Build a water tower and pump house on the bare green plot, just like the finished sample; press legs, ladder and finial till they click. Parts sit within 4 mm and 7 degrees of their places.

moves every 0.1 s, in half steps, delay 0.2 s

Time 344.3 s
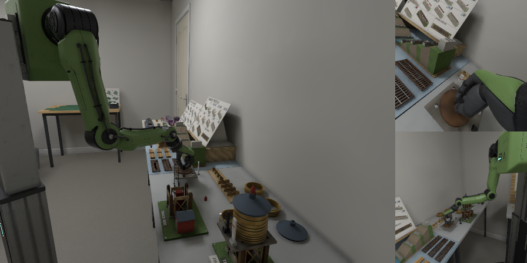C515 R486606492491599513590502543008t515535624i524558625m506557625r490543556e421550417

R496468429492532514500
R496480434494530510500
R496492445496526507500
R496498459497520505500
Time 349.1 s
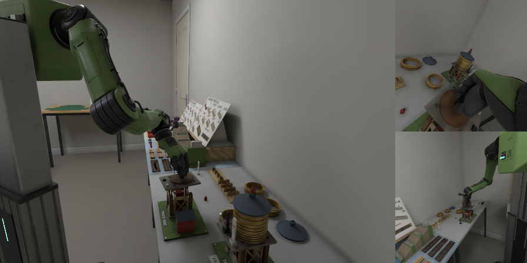C515 R485590428515599498554490417008t515535624i524558625m506557625r490543556e446525381

R496506502
R499500501
hold
hold
R499500507
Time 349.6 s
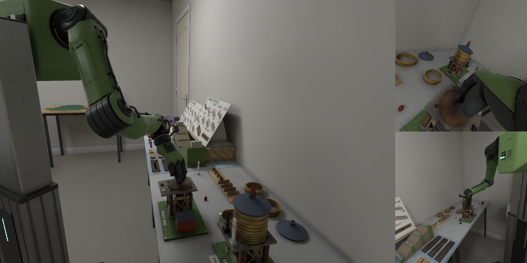C515 R485592428515599499553492415008t515535624i524558625m506557625r490543556e444526382

R498504514500502503500
R499508513500502503500
R500510508500500503500
R499512504501500501500
R497512500501500501500
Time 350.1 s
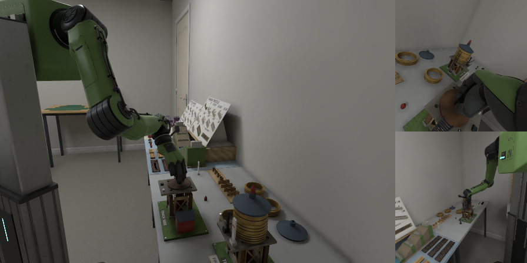C515 R485593430513599500552493415008t515535624i524558625m506557625r490543556e444528384

R499510499501500501500
R500510500
R500510500
R500508500500502500500
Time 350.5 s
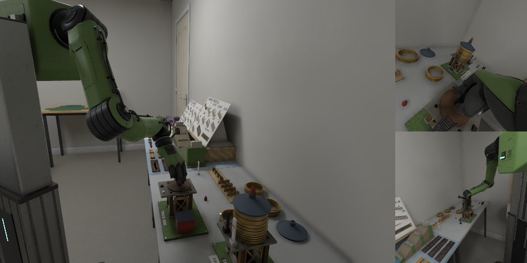C515 R485595430512599500552494415008t515535624i524558625m506557625r490543556e443529385

R500504500
R499502501500500500500
hold
hold
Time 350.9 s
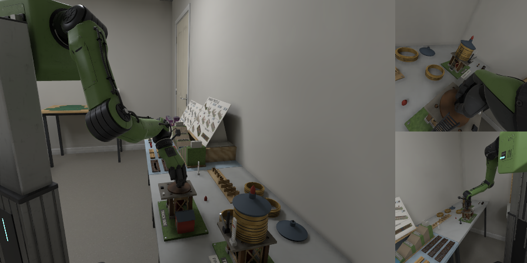C515 R485597430511599501551495414008t515535624i524558625m506557625r490543556e442530385

Rt501507498i499495498m500497499
Rt500502500i500498500m500499500
Rt500499500i500501500m500501500
Rt500498500i500502500m500502500
Rt500497500i500503500m500503500
R500500500t500496500i500504500m500504500
Rt500495500i499505500m500506500r500498504
Rr500499505
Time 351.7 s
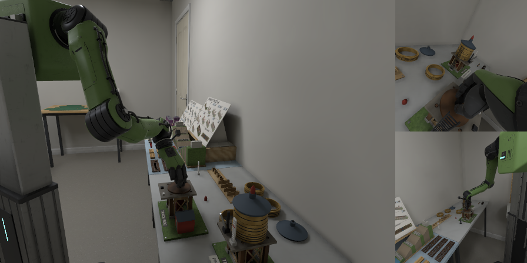C515 R485597430511599501552495414015t515532624i525562625m506561625r490543556e442530385

Rr500500506
Rr500499506
R500498500
R500488500499500499500r500499503
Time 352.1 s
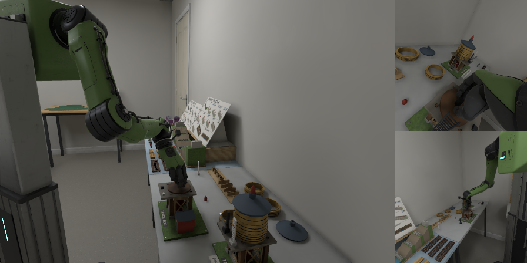C515 R485597430511599501552495414023t515528624i524566625m506566625r490541564e442530385

R499476501497500497500
R499466501498498496500
R500460500497498494500t500499500
R499452499496496493500
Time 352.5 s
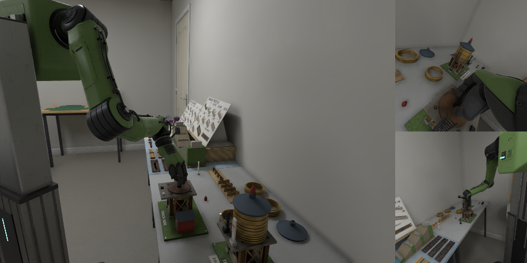C515 R485593430513599500552493415023t515528624i524566625m506566625r490540566e444528384

R497446500497494492500
R499452501500492492500
R497464500501492493500
R499480501501494496500
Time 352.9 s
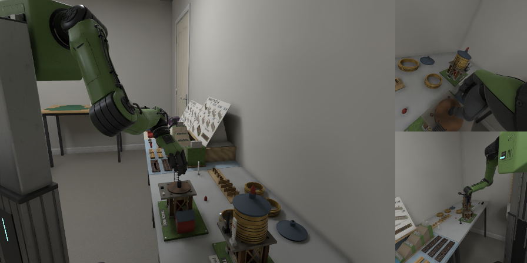C515 R484582430519598499555489417024t515527624i524566625m506566625r490540566e448523381

R500492500501498499500
hold
hold
Ri500501500
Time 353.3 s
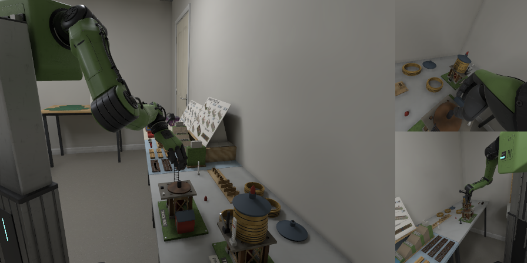C515 R484579430520598500557488418024t515527624i524566625m506566625r490540566e449521380

Rt500496501i500506501m500497498
Rt500484503i498519503m499485486
Rt500471501i497531500m500477467
Rt500468498i493530497m501485462
Rt500477496i494519496m501495472
Ri495508497m501499486
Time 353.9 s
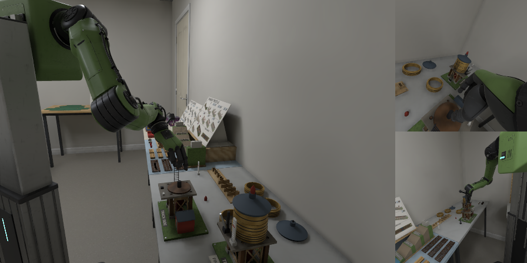C515 R484579430520598500557488418049t515505626i521592627m505545599r490540566e449521380

Ri498502499m500498493
Rm500500495
hold
hold
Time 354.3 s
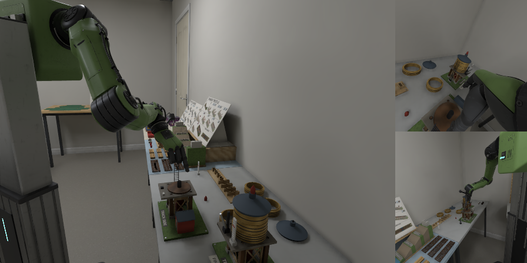C515 R484579430520598500557489418070t515488623i515603625m506543576r490540566e449521380

hold
R500498500t500506502i500497501
Rt500517502i500489501
R500496500500500500500t500516501i500488500
Rt500511500i500490500
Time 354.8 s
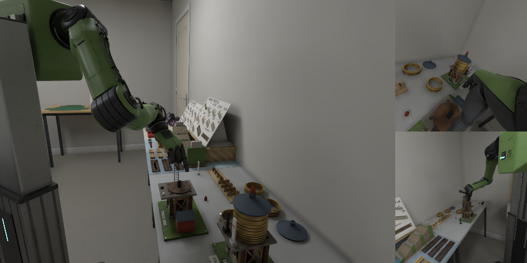C515 R484579430520598500557488418061t515495625i515598626m506543575r490540566e449521380

Rt500510500i500490500
Rt500513500i500488500
Rt500512500i500490500
Rt500510500i500489500 B500500499
